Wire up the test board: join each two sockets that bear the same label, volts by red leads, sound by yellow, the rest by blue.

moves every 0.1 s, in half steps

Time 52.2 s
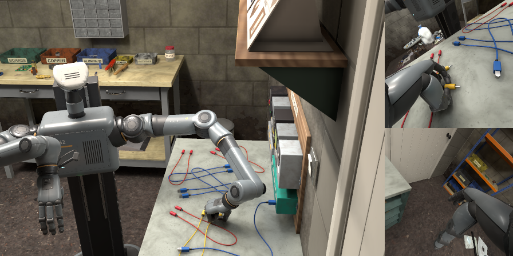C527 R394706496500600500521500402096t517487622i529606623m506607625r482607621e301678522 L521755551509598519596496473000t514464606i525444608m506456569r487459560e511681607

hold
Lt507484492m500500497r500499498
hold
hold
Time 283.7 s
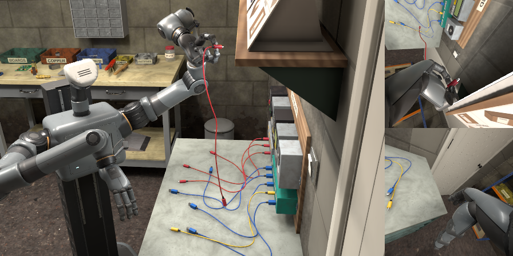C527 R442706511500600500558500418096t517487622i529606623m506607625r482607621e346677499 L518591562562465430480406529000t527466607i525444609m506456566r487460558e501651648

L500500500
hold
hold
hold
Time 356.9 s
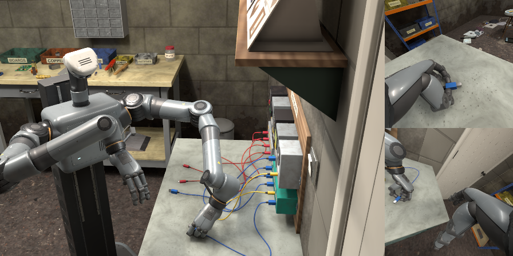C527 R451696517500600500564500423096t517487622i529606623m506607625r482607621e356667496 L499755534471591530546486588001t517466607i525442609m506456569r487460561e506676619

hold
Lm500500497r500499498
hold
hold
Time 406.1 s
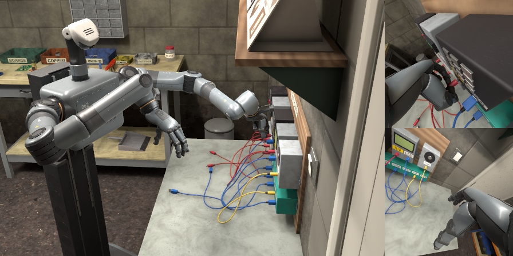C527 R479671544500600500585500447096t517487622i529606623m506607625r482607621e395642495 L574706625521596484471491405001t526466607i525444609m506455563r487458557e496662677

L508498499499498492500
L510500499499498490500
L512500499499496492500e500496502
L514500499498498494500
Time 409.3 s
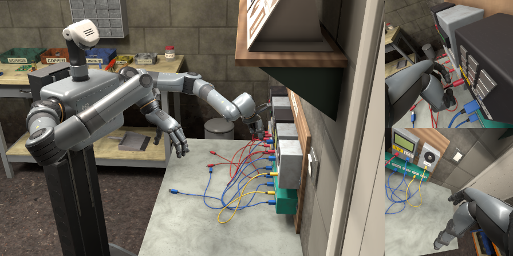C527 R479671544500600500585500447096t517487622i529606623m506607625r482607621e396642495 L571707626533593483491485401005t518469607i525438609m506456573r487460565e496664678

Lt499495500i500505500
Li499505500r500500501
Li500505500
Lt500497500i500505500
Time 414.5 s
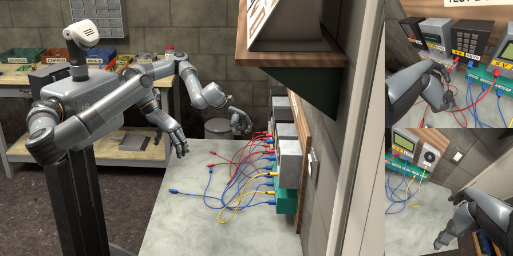C527 R479671543500600500585500447096t517487622i529606623m506607625r482607621e395642495 L548700619517588456422484439009t517471608i526436609m506456575r487460566e480647706

L454504477490568497500
L462502477490568499500
L470502478492568499500
L474504478492568499500
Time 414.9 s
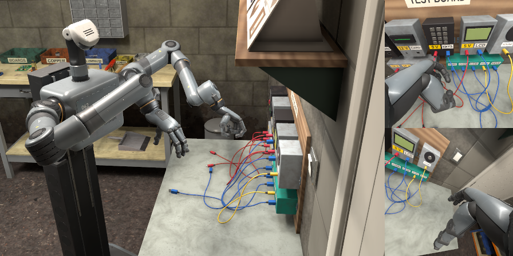C527 R479671544500600500585500447096t517487622i529606623m506607625r482607621e395642495 L537701613492585448402483486009t517471608i526436609m506456575r487460566e471636711

R500500500 L479504482494556502500
L485502489496540500500
L492502493496522500500
hold
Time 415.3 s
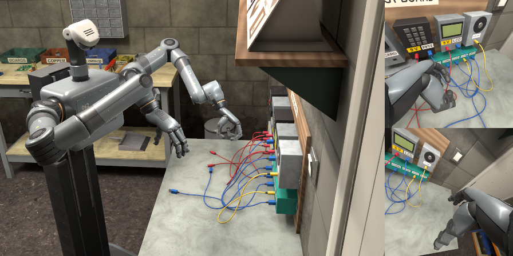C527 R479671544500600500585500447096t517487622i529606623m506607625r482607621e395642495 L533702610476584451403483518009t517471608i526436609m506456575r487460566e471635712

L500500500
hold
B500500499
B500500489
B500500471
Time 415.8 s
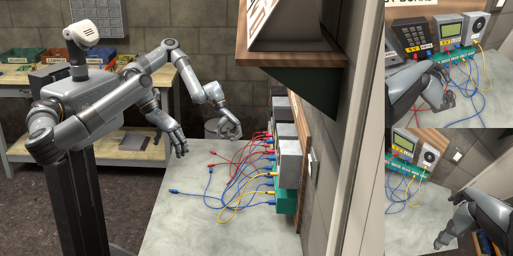C527 R479671543500600500584500446096t517487622i529606623m506607625r482607621e394642495 L533702609475583450403483519009t517471608i526436609m506456575r487460566e471635711

R498500498 B500500453
R496500494 L498498494502502500500 B500500446
B500500451
B500500466
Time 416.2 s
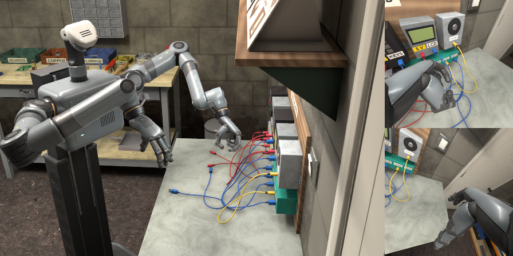C527 R466671529500600500576500435096t517487622i529606623m506607625r482607621e376642494 L529702586468584455408483534009t517471608i526436609m506456575r487460566e484635696

B500500486
R503498508 L503500508
hold
R502500502
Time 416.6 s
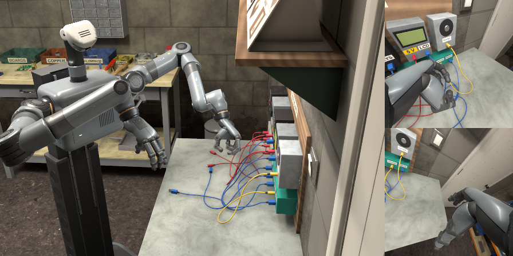C527 R464671527500600500574500433096t517487622i529606623m506607625r482607621e373642494 L529702583467584456408483536009t517471608i526436609m506456575r487460566e486635694

hold
hold
hold
hold
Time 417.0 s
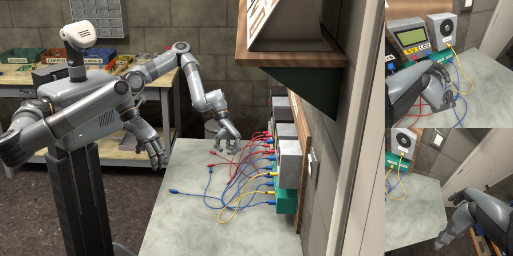C527 R464671527500600500574500433096t517487622i529606623m506607625r482607621e373642494 L529702583467584456408483536009t517471608i526436609m506456575r487460566e485635694

L500500502
hold
L498500498500502500500
L488504495500516500500
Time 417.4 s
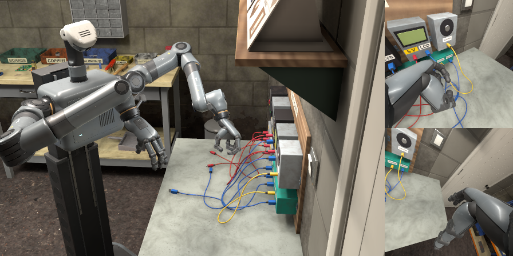C527 R464671527500600500574500433096t517487622i529606623m506607625r482607621e373642494 L529702584467584456409483537009t517471608i526436609m506456575r487460566e486635694

L478512494498534500500
L464528493498554502500
L450544492500568502500
L440562492500574500500
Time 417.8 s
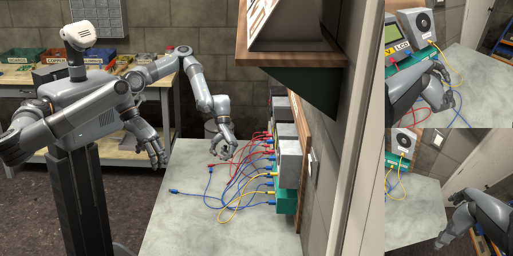C527 R464671527500600500574500433096t517487622i529606623m506607625r482607621e373642494 L522706583454583468424482562009t517471608i526436609m506456575r487460566e489640692

L432574495498574498500
L424582502500572494500
L417584510501570492500
L411580516501568490500
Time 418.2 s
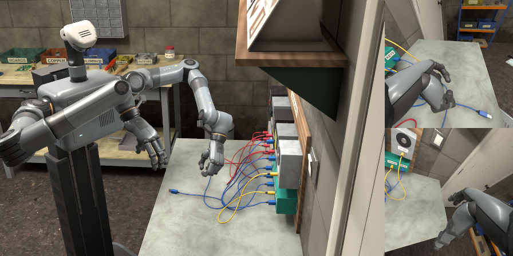C527 R464671527500600500574500433096t517487622i529606623m506607625r482607621e373642494 L504725584447585499473484595009t517471608i526436609m506456575r487460566e494654687

L406574523499564486500
L399566531497558484500
L403560535495550484500
L438558524497532488500
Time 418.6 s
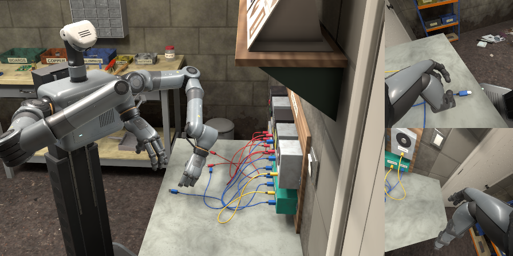C527 R464671527500600500574500433096t517487622i529606623m506607625r482607621e373642494 L486739590459589518510485598009t517471608i526436609m506456575r487460566e493662687

L475558510
L496538502500502500500e503516492
L500514500
hold
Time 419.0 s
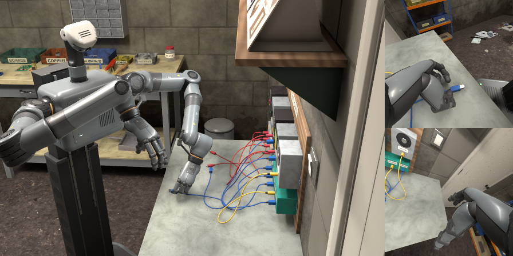C527 R464671527500600500574500433096t517487622i529606623m506607625r482607621e373642494 L481749593464591521520486597009t517471608i526436609m506456575r487460566e493665686

L500498500
hold
hold
hold
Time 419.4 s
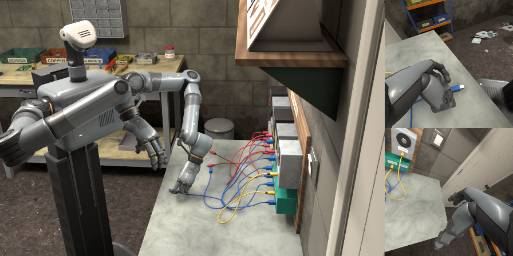C527 R464671527500600500574500433096t517487622i529606623m506607625r482607621e373642494 L481749593464591521519486597009t517471608i526436609m506456575r487460566e493665686

L502500500
hold
hold
hold
hold
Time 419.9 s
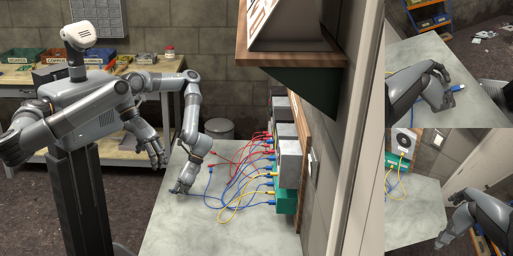C527 R464671527500600500574500433096t517487622i529606623m506607625r482607621e373642494 L481749593464591521519486597009t517471608i526436609m506456575r487460566e493665686

L500502500
L496506500
L492508501498498500500
L492508501
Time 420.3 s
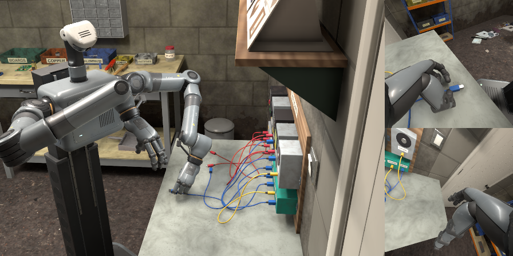C527 R464671527500600500574500433096t517487622i529606623m506607625r482607621e373642494 L480750593464591520519486597009t517471608i526436609m506456575r487460566e493666686

L492508503
L492508501
L496510502
L498510502
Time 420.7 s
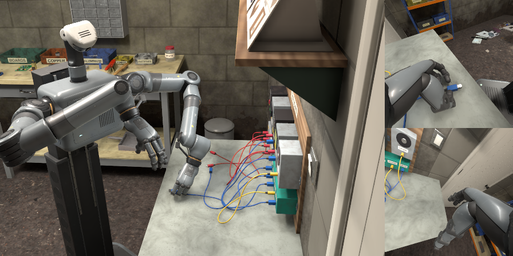C527 R464671527500600500574500433096t517487622i529606623m506607625r482607621e373642494 L479752593464591519519487597009t517471608i526436609m506456575r487460566e493667686

L500510500
L500510500500498498500
L500508500
L500508500500500500500
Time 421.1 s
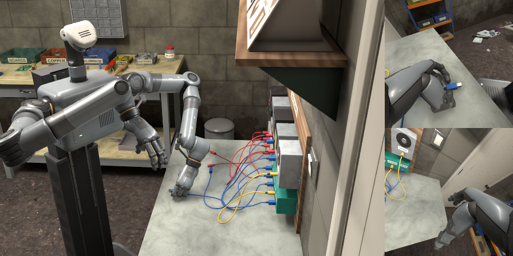C527 R464671527500600500574500433096t517487622i529606623m506607625r482607621e373642494 L479754593464591519518486597009t517471608i526436609m506456575r487460566e492668686

L500508500
L498510500
L498510500
L500500502
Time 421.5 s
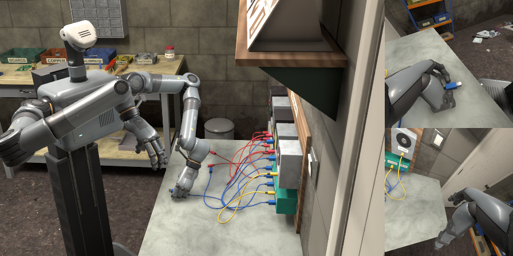C527 R464671527500600500574500433096t517487622i529606623m506607625r482607621e373642494 L479756593464591519518487597008t518472608i525437608m506456575r487460566e492669686

L500498502
Li500499501
hold
hold
Li500499501
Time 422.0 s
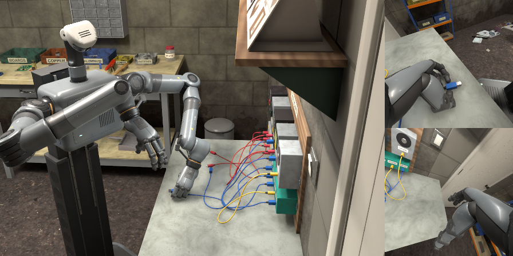C527 R464671527500600500574500433096t517487622i529606623m506607625r482607621e373642494 L479755593464591519518486597009t518472608i526436609m506456575r487460566e492669686

Lt500498500i500502501
Lt500495500i500505500
hold
Li500505500
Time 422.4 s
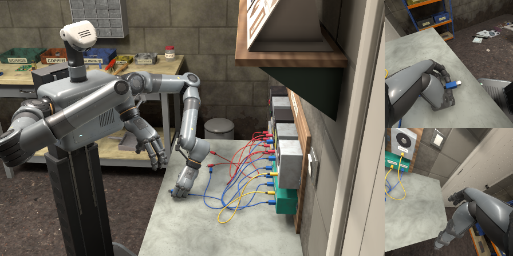C527 R464671527500600500574500433096t517487622i529606623m506607625r482607621e373642494 L479755593464591519518486597003t518468608i525440609m506456575r487460566e492669686

Lt500503500i500505500
Lt500496497i499506497m500500499r500500499
Lt502486493i499513492m500500497r500500497
Lt503478489i499518487
